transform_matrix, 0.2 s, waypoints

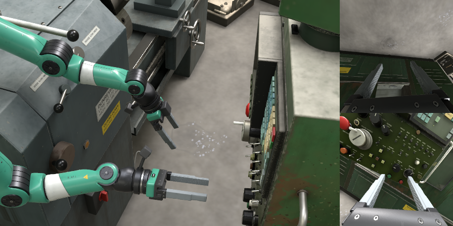R 546 -342 1090, 91 -42 0, -38 -83 40, 66. L 560 -27 954, 43 -17 -89, 37 93 0, 80. Base. Camera 294 -929 1988, 19 68 -70, 96 -27 0
right matrix: 0.170 -0.382 0.908 0.546 0.367 -0.831 -0.418 -0.342 0.914 0.405 -0.001 1.090; gripper: 0.066
left matrix: -0.825 0.371 0.426 0.560 0.330 0.929 -0.168 -0.027 -0.458 0.002 -0.889 0.954; gripper: 0.080
base: 0.000 0.000 0.000

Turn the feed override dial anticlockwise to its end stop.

done
